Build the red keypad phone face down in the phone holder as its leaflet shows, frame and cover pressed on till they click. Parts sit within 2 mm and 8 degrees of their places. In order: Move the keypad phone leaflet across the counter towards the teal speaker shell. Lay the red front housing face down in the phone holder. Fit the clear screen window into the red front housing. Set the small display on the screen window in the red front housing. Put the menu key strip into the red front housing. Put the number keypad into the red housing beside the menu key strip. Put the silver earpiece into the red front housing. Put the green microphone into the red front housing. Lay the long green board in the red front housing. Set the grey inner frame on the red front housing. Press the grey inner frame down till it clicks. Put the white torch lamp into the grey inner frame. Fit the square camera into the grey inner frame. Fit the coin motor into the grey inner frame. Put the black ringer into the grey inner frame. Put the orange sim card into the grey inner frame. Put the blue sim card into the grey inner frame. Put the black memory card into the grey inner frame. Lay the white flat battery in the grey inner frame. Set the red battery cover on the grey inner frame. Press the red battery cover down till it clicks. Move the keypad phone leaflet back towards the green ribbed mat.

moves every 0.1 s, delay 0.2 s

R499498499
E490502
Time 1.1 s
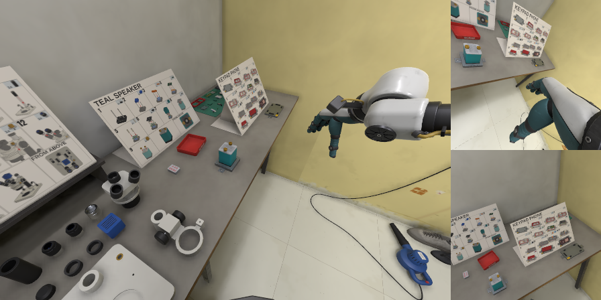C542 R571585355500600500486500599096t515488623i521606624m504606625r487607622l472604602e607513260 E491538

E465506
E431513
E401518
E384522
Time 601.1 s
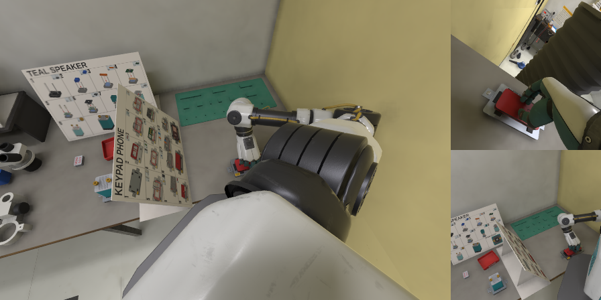C560 R522661330503600501525500403030t515522625i524566626m506567625r490540566l479539560e576589318 E450560

R499493497t501511499
Rt502516499i499494499m500499500
Ri499492498m499492497
Rt501506499i499492498m499491497
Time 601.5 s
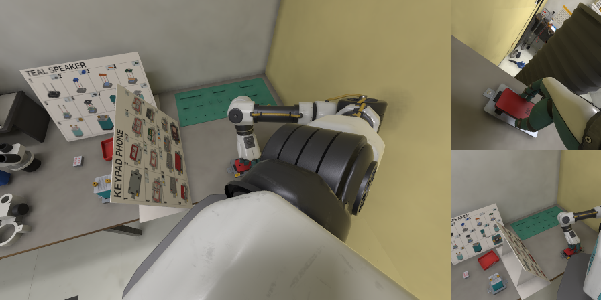C560 R522660329503600501525500403037t514522625i524573627m507574628r490540566l479539560e577585319 E450560

hold
hold
hold
hold
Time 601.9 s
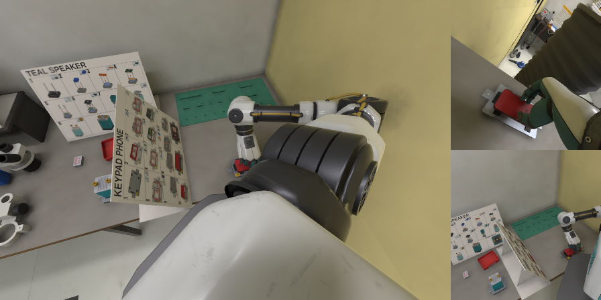C560 R522660329503600501525500403023t515528624i523565625m506566626r490540566l479539560e577585319 E450560

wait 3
R492491504500505501500
R484483510500510502500t500494500i500506500m500506500
R475478518500515502500t500489500i500512500m500511500
R469479524500519501500
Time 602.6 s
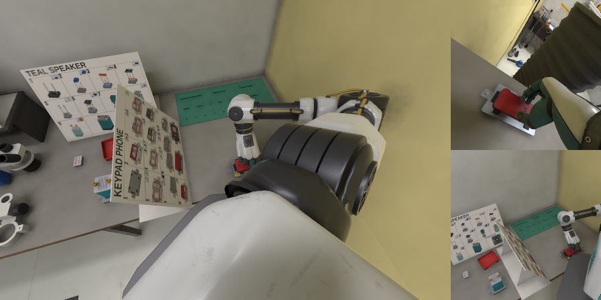C560 R519656331501600501518500402025t515527624i523566625m506567626r490540566l479539560e576580323 E450560

R466480527500522501500
R465480527500522500500
R463479528500522500500
R463480527500522500500
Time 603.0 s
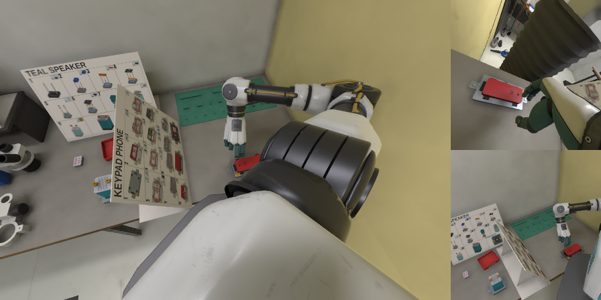C560 R507648342501600500489500401045t515517624i523577625m506576626r490540566l479539560e571583326 E450560

R464480527500522500500
R466481526501521500500
R471484522501518500500
R479487516501514500500
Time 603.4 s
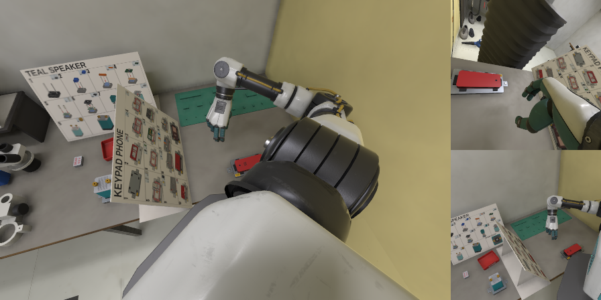C560 R491639355501600500456500410045t515517624i523577625m506577626r490540566l479539560e560593328 E450560

R488492508
R496497502500503501500
hold
hold
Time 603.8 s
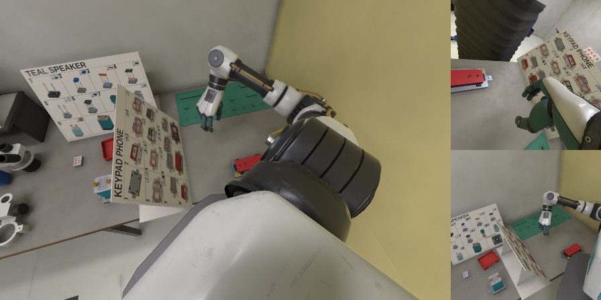C560 R486637358500600500447500415045t515517624i523577625m506577626r490540566l479539560e555595329 E450560

R500498499501499500500
R499498499
Rt500499500i500501500m500501500
Rt500493501i500508501m500505500r500499505l500500501
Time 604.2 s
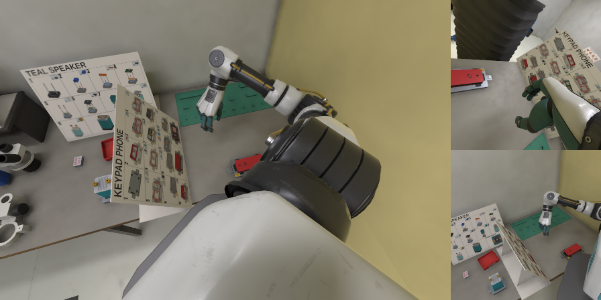C560 R486637358500600500447500415045t515517624i523577625m506577626r490540566l479539560e556595329 E450560

Rt500483501i499519501m499514501r499503527l501498514
Rt500476499i498521500m499523500r497528550l499510538
Rt500478497i498518497m498523499r496560547l494542546
Ri499510498m499515499r498557526l492564526
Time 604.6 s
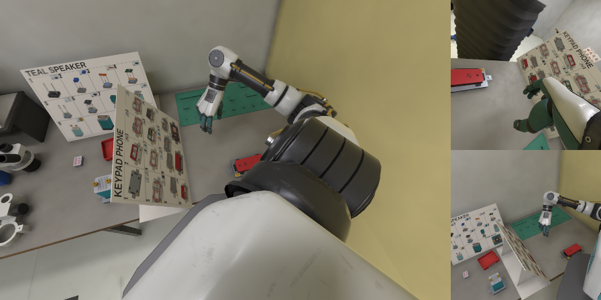C560 R486637358500600500447500415086t515497625i522599626m505596626r488553609l479541589e555595329 E450560

Rt500494499r501533506l492552503
Rr501514498l499523494
Rr500509498l501508496
hold
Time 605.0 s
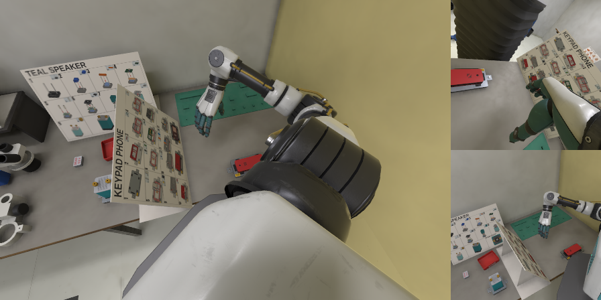C560 R486637358500600500447500415096t515487623i521606624m504606626r488601623l471600605e555595329 E450560

B495504501
B488510502
B479517503
B471524503
